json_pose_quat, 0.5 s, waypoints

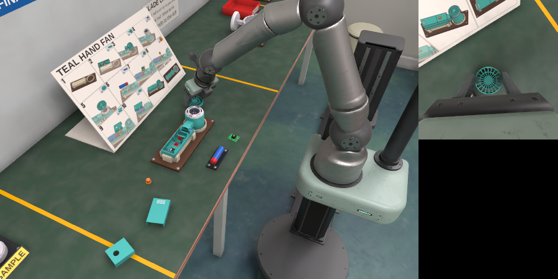R 8 -535 33, -19 -40 -90, -90 43 0, 61. Base. Camera 880 -61 775, -65 -31 -69, -43 90 0
{"arm": {"position": [0.008, -0.535, 0.033], "rotation": [0.191, 0.519, -0.824, 0.123], "gripper": 0.061}, "base": [0.000, 0.000, 0.000]}

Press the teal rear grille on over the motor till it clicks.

{"arm": {"position": [0.072, -0.501, 0.111], "rotation": [0.195, 0.489, -0.842, 0.117], "gripper": 0.058}}
